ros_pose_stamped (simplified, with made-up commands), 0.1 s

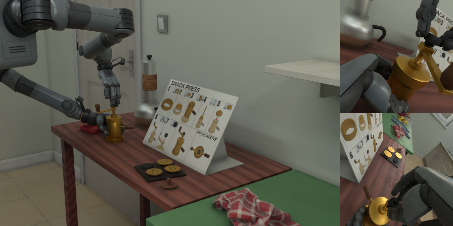R 482 -86 170, -1 0 -100, -43 -90 0, 24, tips 16 27 124, 25 68 124, 6 66 124, -13 41 67. L 484 -82 42, -14 -87 -47, -99 16 0, 49, tips 17 -13 123, 26 -79 125, 6 -80 125, -14 -43 57. Base. Camera -669 -1480 616, 71 66 -27, 68 -73 0
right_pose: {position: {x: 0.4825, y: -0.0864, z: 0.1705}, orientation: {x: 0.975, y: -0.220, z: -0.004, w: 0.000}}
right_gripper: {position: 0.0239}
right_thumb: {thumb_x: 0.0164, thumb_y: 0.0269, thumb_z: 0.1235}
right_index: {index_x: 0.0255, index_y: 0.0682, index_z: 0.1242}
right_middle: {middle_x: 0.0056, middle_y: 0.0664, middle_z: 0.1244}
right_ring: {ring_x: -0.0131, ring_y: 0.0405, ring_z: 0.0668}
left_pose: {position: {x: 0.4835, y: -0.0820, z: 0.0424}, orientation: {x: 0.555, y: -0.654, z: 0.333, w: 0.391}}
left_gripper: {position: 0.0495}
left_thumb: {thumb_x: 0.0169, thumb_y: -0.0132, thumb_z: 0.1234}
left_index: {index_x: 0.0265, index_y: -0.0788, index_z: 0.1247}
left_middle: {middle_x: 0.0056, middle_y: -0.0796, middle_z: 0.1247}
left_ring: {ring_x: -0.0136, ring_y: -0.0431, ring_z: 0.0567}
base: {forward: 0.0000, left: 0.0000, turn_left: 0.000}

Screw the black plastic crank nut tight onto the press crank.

right_pose: {position: {x: 0.4825, y: -0.0865, z: 0.1704}, orientation: {x: 0.975, y: -0.220, z: -0.004, w: 0.000}}
right_gripper: {position: 0.0198}
right_thumb: {thumb_x: 0.0163, thumb_y: 0.0265, thumb_z: 0.1235}
right_index: {index_x: 0.0255, index_y: 0.0647, index_z: 0.1242}
right_middle: {middle_x: 0.0056, middle_y: 0.0613, middle_z: 0.1244}
right_ring: {ring_x: -0.0132, ring_y: 0.0405, ring_z: 0.0669}
left_pose: {position: {x: 0.4836, y: -0.0825, z: 0.0424}, orientation: {x: 0.555, y: -0.654, z: 0.333, w: 0.392}}
left_gripper: {position: 0.0346}
left_thumb: {thumb_x: 0.0223, thumb_y: -0.0562, thumb_z: 0.1101}
left_index: {index_x: 0.0244, index_y: -0.0567, index_z: 0.1197}
left_middle: {middle_x: 0.0056, middle_y: -0.0567, middle_z: 0.1183}
left_ring: {ring_x: -0.0135, ring_y: -0.0432, ring_z: 0.0567}
